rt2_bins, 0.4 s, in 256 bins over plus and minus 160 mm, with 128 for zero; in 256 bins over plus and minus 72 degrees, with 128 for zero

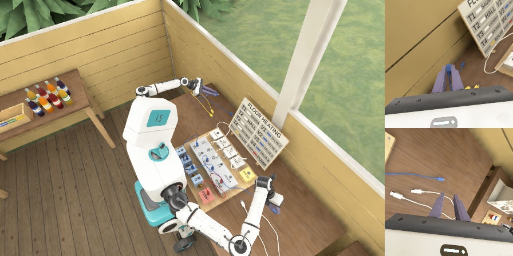R 492 -440 141, 20 -34 -92, 32 -86 39, 30. L 645 432 190, 75 -39 -54, -59 -76 -28, 15. Base. Camera 28 -599 1383, 22 56 -80, 88 -46 -8

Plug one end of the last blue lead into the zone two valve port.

0 129 153 113 133 98 79 196 109 183 190 135 111 136 255 128 128 128
